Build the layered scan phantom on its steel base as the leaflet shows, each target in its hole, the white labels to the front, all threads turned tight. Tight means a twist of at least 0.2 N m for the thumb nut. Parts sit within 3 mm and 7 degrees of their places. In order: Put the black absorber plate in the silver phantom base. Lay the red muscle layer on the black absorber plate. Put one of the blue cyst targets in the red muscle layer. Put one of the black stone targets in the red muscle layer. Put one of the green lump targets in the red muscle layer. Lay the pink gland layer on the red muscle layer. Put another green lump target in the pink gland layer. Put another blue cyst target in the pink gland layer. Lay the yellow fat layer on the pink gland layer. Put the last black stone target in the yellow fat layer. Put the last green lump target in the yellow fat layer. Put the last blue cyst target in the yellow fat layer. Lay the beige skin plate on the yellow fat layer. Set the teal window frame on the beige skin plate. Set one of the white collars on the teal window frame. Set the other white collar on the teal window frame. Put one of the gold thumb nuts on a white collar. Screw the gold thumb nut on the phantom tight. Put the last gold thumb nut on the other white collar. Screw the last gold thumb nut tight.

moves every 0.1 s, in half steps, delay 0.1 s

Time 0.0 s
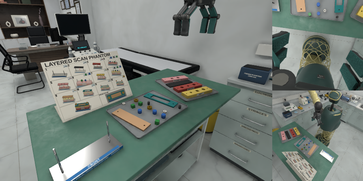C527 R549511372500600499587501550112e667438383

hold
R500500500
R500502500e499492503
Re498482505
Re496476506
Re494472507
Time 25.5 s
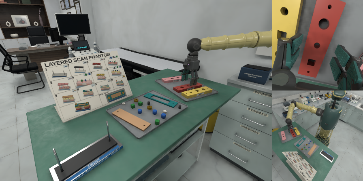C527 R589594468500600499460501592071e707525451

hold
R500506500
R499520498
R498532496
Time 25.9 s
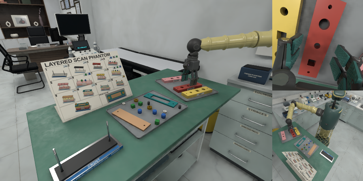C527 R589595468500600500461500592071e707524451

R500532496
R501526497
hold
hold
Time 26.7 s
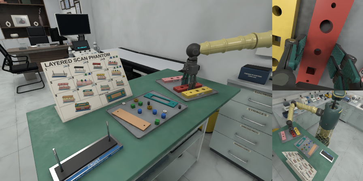C527 R589601468500600500461500592056e706524451

hold
hold
R499478498
R492456492
R469446463500498500500
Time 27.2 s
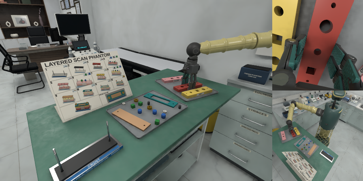C527 R589598468500600500461500592056e707525451

R443450433500496500500e447434514
R423458411502494499500e425416517
R413468398500492500500e409412515
R410472395500492500500e403416511
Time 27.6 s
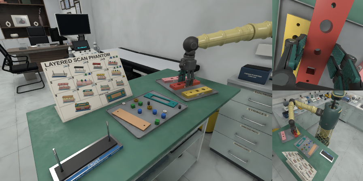C527 R577589454500600500458500591056e696512453

R410474395500492500500
R413476396499492503500
R414476400499492503500e398438495
R417478402498494501500e390444492
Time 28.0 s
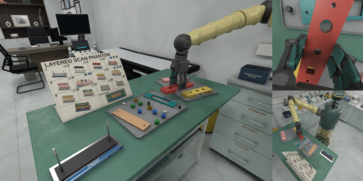C527 R558584431501600501453499588056e673492454

R418480404496494502500e385446486
R415480401497492503500e387448478
R413476398499492503500e384452471
R413474398500492500500e381456466
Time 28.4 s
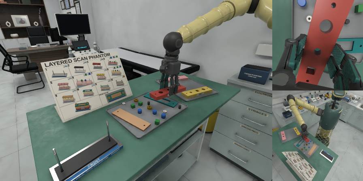C527 R540580411500600500448500585056e648480451

R414476400498492501500e384464462
R414476400499494503500e386468457
R415476397499494503500e388472452
R413476398498492501500e390476446
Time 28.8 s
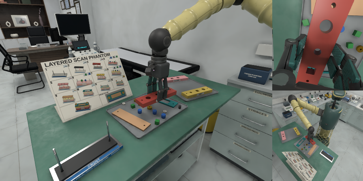C527 R522575390500600501444500583056e622471443

R414478400498492501500e393480443
R414478400499492503500e396484440
R414480400499492503500e399490436
R413486398500494500500e398498433
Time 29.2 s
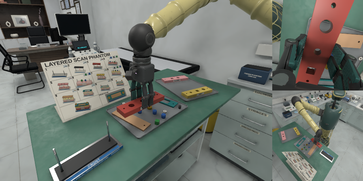C527 R504570369500600500439500579056e599466430

R413492398500494500500e401504429
R417498401499492503500e407508429
R421500405499492503500e415512432
R431500419499494503500e428512437
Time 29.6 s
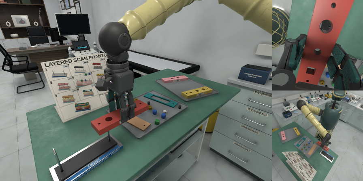C527 R486569348501600501435500576056e577467415

R443502433499496503500e442512446
R457500449e457510460
R470498465498498501500e470508471
R483498481e485504485
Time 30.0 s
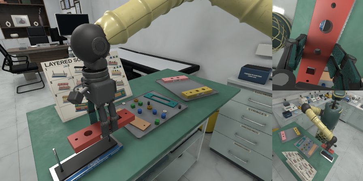C527 R474570335500600500433500574056e564470403

Re496502495
R500496500501500502500
hold
R498498501
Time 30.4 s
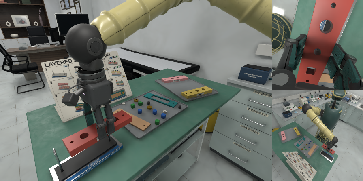C527 R473569333500600500433500574056e562470401

R483500501
R468500502
R455502502e475522487
R449502502
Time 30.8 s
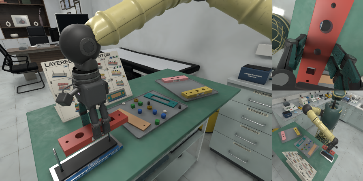C527 R468570334500600500433500574056e560471400

R451504503
R460504502
R477508501
R492510501
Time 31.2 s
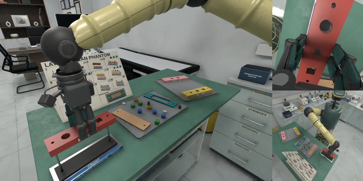C527 R459571334500600500433500574056e554476396

R500510500
R502508499
hold
hold
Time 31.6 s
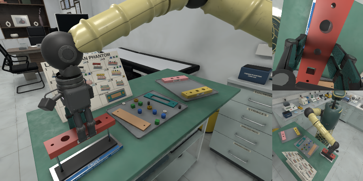C527 R458573334500600500433500574056e553477396

hold
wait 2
R499516498e494512502
R501534497e491522504
R502548499500498500500
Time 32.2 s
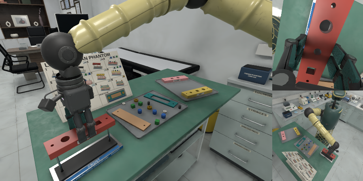C527 R458575334500600500433500574056e553478396

R500552500
R500554500
R500552500e486528502
R502548499
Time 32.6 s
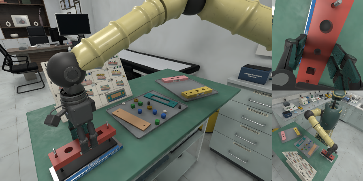C527 R458586334500600500432500573056e550483396

R502542499
R500528500
R500516500
hold
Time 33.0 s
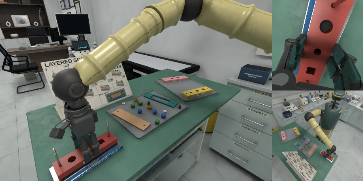C527 R458595334500600500432500573056e548488396

hold
R500498500
hold
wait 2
R500500500500500500512
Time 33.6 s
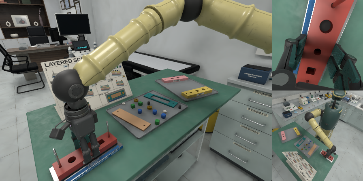C527 R458595334500600500432500573056e548488395

hold
hold
hold
R502490499
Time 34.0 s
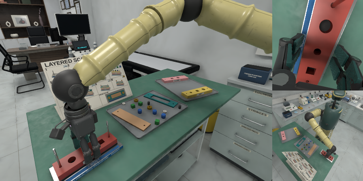C527 R458595334500600500432500573068e548488395

R502468499
R501438497e516470502
R500404500e523458503
R511392515500500500490e537448515
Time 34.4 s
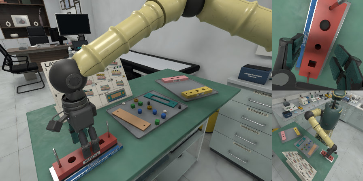C527 R458586334500600500432500573068e550484395

R536416550e555452542
R560454585500500500481e573466569
R572482609e581478583
R576500613499500498489e584490586
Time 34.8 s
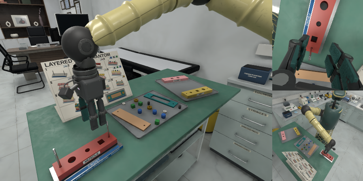C527 R467571347499600500432499573044e561474404

R578510613e585498583
R577524611e584506580
R575544610e577516574
R572560604e570526568
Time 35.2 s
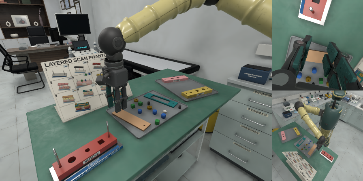C527 R484574370499600500432499573036e580473422

R567566597e567530561
R562560589e562530554
R554552577e554528545
R544544564e545522535
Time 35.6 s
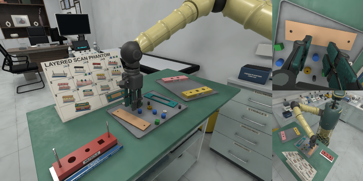C527 R498587391499600500432500573035e595479436

R535534546e532518525
R521520530e522512517
R510510513
hold
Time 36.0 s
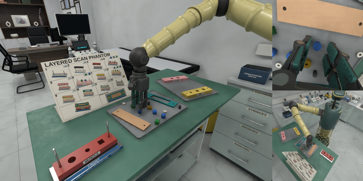C527 R504594400500600500432500573035e603483442

hold
hold
hold
R500512500
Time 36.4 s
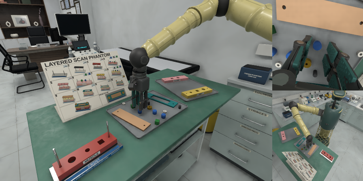C527 R505594400500600500432500573035e603483442

R501524497
R501530497
R499524498
R500514500
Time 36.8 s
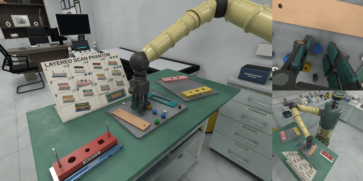C527 R505599400500600500432500573036e602485442

hold
hold
R502500499500500500464
hold
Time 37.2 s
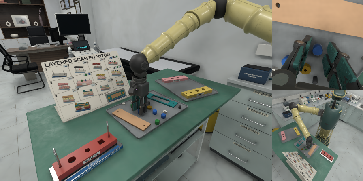C527 R505600400500600500432500573036e601485442

hold
hold
hold
hold
R498476496e506492500
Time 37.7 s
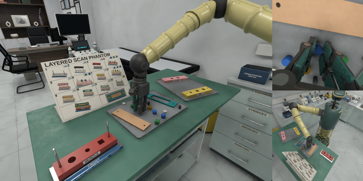C527 R505600400500600500432500573018e601485442

R493450490e507482495
R474432465e487470479
R451426436e457464460
R435428413e436464447
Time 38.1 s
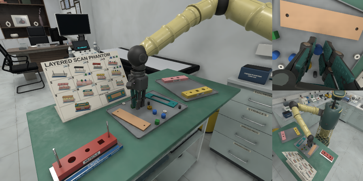C527 R501589395500600500432500573018e601482441

R428432402e429468441
R428436402e427470435
R428438402e428474433
R425448399e425482430
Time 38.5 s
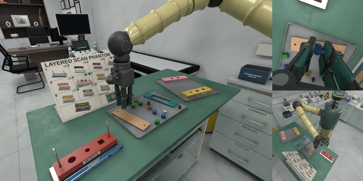C527 R486575375500600500432500573018e586474428

R422462394e421492425
R421480390e416502420
R419494391e414510415
R418500389e415516412
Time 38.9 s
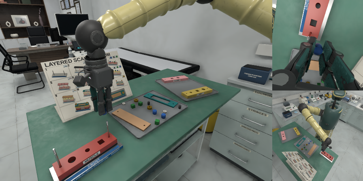C527 R469567352501600500432500573018e569472411

R419502391e421522410
R428506402e429524415
R442518418e441528427
R464538450e460530456
